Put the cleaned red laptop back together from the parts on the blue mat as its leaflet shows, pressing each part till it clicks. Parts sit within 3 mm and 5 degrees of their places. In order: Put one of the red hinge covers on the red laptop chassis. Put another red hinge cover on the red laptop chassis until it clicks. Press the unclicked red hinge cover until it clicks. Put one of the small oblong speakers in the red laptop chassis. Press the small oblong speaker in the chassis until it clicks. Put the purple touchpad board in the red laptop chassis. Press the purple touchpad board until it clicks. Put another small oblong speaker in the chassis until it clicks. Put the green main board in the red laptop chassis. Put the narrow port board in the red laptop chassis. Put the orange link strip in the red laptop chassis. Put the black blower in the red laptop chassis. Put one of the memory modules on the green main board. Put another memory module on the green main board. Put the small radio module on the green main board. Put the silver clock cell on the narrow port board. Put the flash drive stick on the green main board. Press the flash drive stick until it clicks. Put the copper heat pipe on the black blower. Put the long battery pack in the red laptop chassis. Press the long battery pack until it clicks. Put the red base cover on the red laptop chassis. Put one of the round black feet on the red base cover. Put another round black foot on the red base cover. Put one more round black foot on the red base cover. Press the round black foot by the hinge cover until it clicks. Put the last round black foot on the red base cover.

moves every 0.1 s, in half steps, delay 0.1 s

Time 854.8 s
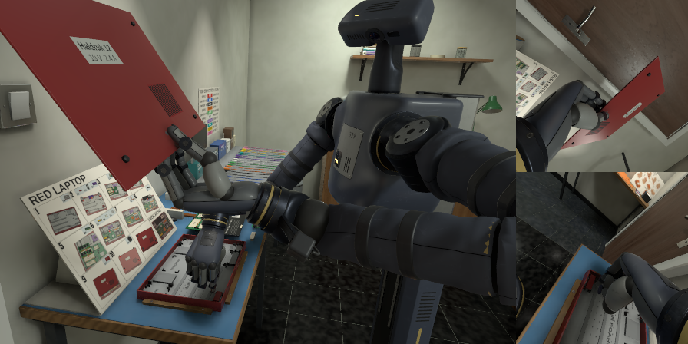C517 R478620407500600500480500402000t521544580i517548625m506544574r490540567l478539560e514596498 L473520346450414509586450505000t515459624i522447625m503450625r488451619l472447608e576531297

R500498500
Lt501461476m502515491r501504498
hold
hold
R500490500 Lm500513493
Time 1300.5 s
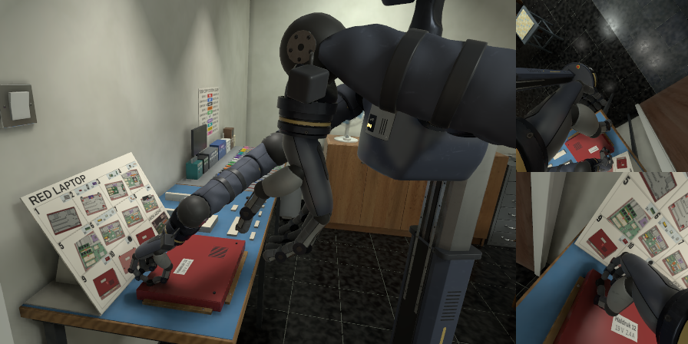C517 R440624414499600499401499516005t518532606i518560607m506545563r490542556l478542551e514550468 L502547335436576511425435514031t515476624i521430625m504431625r488431622l472428610e579510300

hold
hold
R499510502t501503499i501496499
R499496502t500501500i500499500e491490516
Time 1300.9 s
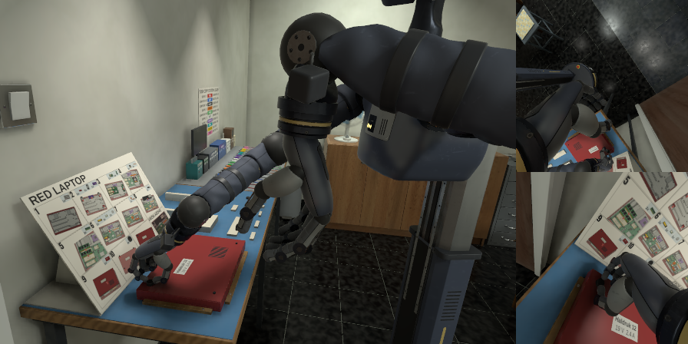C517 R440624414499600499401499516005t518532606i518560607m506545563r490542556l478542551e514550468 L502547335436576510425435514031t515476624i521430625m504431625r488431622l472428610e579510300

R500486500t500498500i500501500e488486516
R500476500t500496501i500503500
Rt500497499i500504500
R502492501t500498500i499504500m500499505r500500503l500498504
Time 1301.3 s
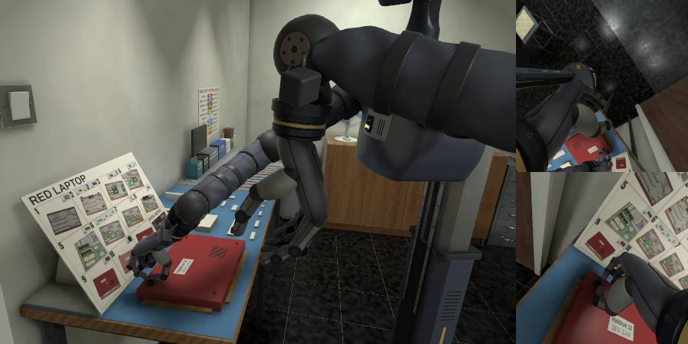C517 R440620414500600500401500516010t518529606i518563607m506545563r490542556l478542551e512548471 L501548334436576511425435514031t515476624i521430625m504431625r488431622l472428610e579510300

Rm500498507r500499504l500499503
Rm500498507r500498507l501498505
Rm500500506r500499504l500499502
Rm500500505r500500504l500500502
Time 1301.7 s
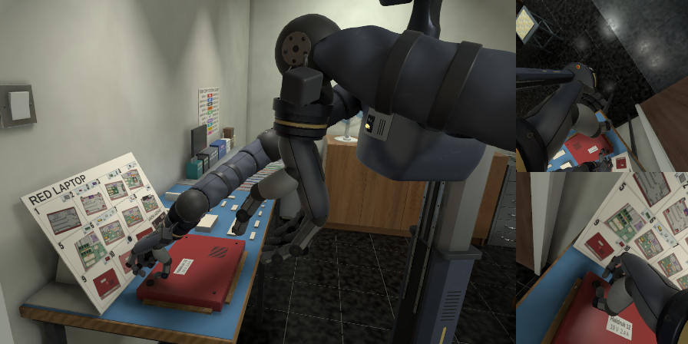C517 R440620414501600500401501516010t518529606i518565607m506543571r490541562l478540555e512548471 L501548334436576511425436514031t515476624i521430625m504431625r488431622l472428610e579510300

R504494508500502500500t499497500i499503500r500500502l500500502
R510486523500506500500r500500502
R519484547500510500500r500500502
R527486571500516500500t500499500l501500502
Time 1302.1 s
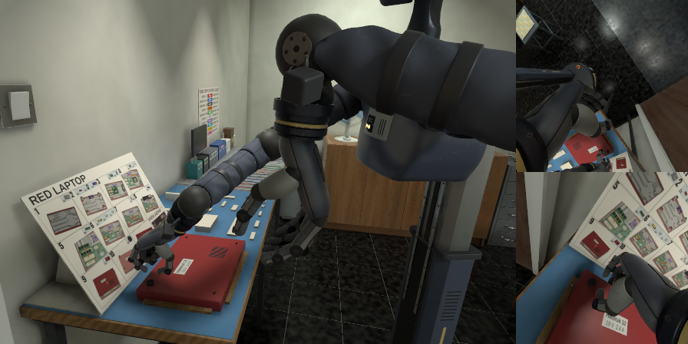C517 R441618417500600500402500519014t517526606i517568607m506543574r490541564l478540557e511548475 L501548334436576511425435514031t515476624i521430625m504431625r488431622l472428610e579510300

R532488587500520500500r500499501
R536490595498522499500r500499501e506508598
R539492598498522499500l500499501e510504596
R540494599501524498500e518504589
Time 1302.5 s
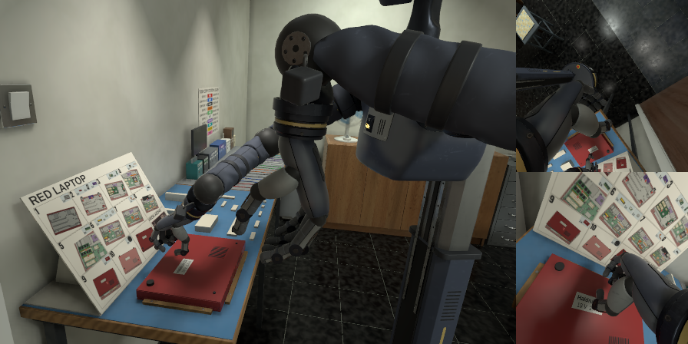C517 R449615439500600499407500536015t517525606i517568607m506543574r490540566l479539559e511551501 L501548334436576511425435514031t515476624i521430625m504431625r488431622l472428610e579510300

R539496600501524498500e522506583
R538498599501524498500e526504581
R538498599501524498500e529500577
R538498599500524500500e533498575
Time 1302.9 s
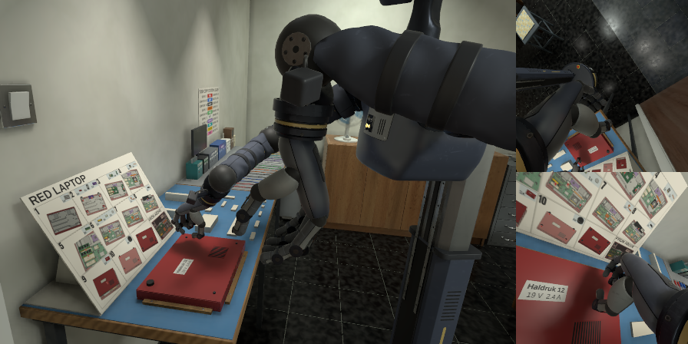C517 R456615461500600500415500552015t517525606i517568607m506543574r490540566l478539560e516552519 L501548334436576511425436514031t515476624i521430625m504431625r488431622l472428610e579510300

R538498599500522500500e536494575
R539500598501522498500e537492571
R539500598501524498500e540490566
R539502598500524497500e544488564
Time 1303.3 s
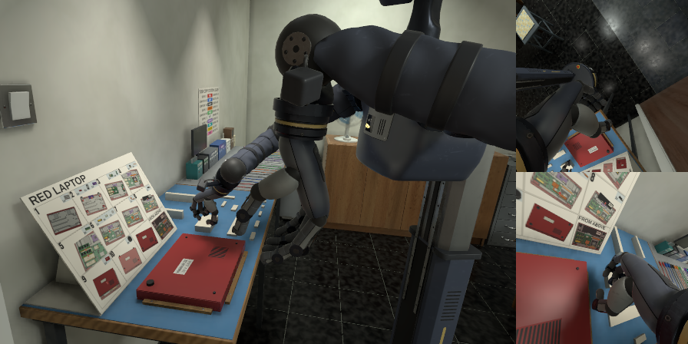C517 R464614484499600500425500567015t517525606i517568607m506543574r490540566l478539560e524550535 L501548334436576511425435514031t515476624i521430625m504431625r488431622l472428610e579510300

R538502599500524500500e545484562
R538502599500522500500e545480560
R537502596501522498500e546478555
R537504596501524498500e546476552
